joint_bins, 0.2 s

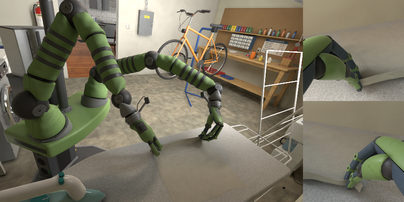R joints 103 -47 106 134 1 -8 74, 586 -155 909, 38 28 -88, 66 -75 4, 0, tips 13 35 146, 25 46 144, 6 50 143. L joints -14 63 -18 49 47 65 -53, 777 11 909, -33 -34 -88, -66 75 -5, 1, tips 14 -30 146, 22 -45 144, 7 -46 144. Torso joints 382. Camera 647 -620 1371, -20 86 -46, 95 28 12

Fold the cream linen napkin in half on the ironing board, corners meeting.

117 132 119 126 127 139 126 0 127 123 129 129 130 130 128 129 129 124 124 121 128 132 133 130 0 128 131 128 128 126 129 128 127 128 128
